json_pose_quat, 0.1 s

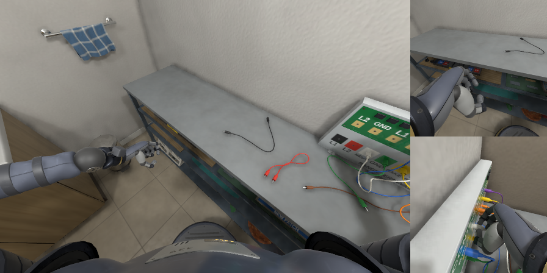R 325 -790 178, 34 -38 -86, -74 -67 0, 1, tips 15 35 106, 18 58 109, 7 45 63, -10 44 56, -22 42 50. L 411 183 90, -10 -57 -82, -98 18 0, 13, tips 17 -27 107, 17 -67 107, 7 -44 74, -10 -40 66, -22 -39 60. Base. Head -2 52. Camera 123 -1 596, 62 -2 -78, -3 -100 0
{"right": {"position": [0.325, -0.790, 0.178], "rotation": [0.107, 0.881, -0.394, 0.240], "gripper": 0.001, "thumb": [0.015, 0.035, 0.106], "index": [0.018, 0.058, 0.109], "middle": [0.007, 0.045, 0.063], "ring": [-0.010, 0.044, 0.056], "little": [-0.022, 0.042, 0.050]}, "left": {"position": [0.411, 0.183, 0.090], "rotation": [0.230, 0.611, -0.732, 0.194], "gripper": 0.013, "thumb": [0.017, -0.027, 0.107], "index": [0.017, -0.067, 0.107], "middle": [0.007, -0.044, 0.074], "ring": [-0.010, -0.040, 0.066], "little": [-0.022, -0.039, 0.060]}, "base": [0.000, 0.000, 0.000], "head": [-0.033, 0.903]}

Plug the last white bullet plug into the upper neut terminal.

{"right": {"position": [0.329, -0.790, 0.177], "rotation": [0.106, 0.881, -0.392, 0.241], "gripper": 0.000, "thumb": [0.018, 0.043, 0.102], "index": [0.020, 0.048, 0.103], "middle": [0.007, 0.045, 0.062]}, "left": {"position": [0.412, 0.182, 0.090], "rotation": [0.231, 0.612, -0.732, 0.193], "index": [0.018, -0.067, 0.107], "little": [-0.021, -0.039, 0.059]}}
